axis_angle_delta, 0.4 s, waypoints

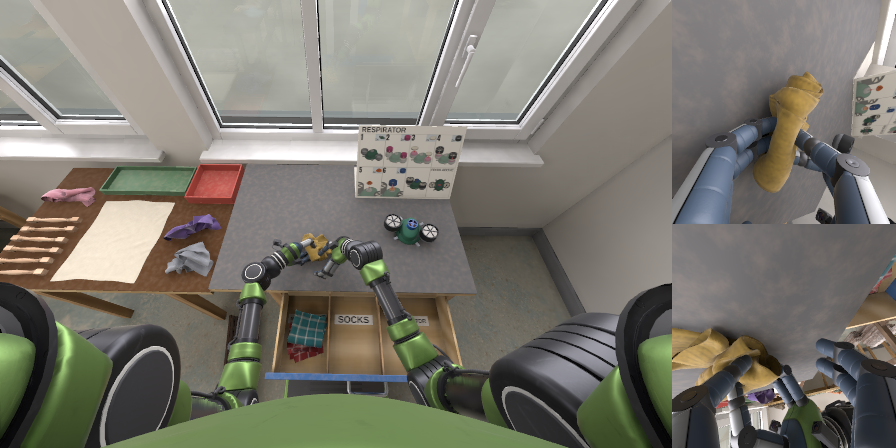R 451 57 794, -8 65 -76, -99 4 14, 70, tips 0 -44 146, 12 43 147, -12 43 147. L 507 95 790, 51 -51 -70, 49 -49 72, 14, tips 0 16 146, 12 -14 148, -12 -17 146. Base. Head 0 57. Camera 102 1 1601, 54 0 -84, 0 -100 0

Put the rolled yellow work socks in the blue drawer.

right position: -0.1 -0.7 1.0; rotation: -0.45 -0.01 -0.89 0.3; gripper: 6.9; thumb: 0.0 0.1 0.0; index: 0.0 0.0 0.0; middle: 0.0 0.0 0.0
left position: 0.0 -0.1 -0.1; rotation: -0.37 -0.69 -0.62 0.1; gripper: 0.0; thumb: 0.0 -1.8 -0.8; index: 0.0 1.6 -0.7; middle: 0.0 1.1 -0.4
base: 0.0 0.0 0.0
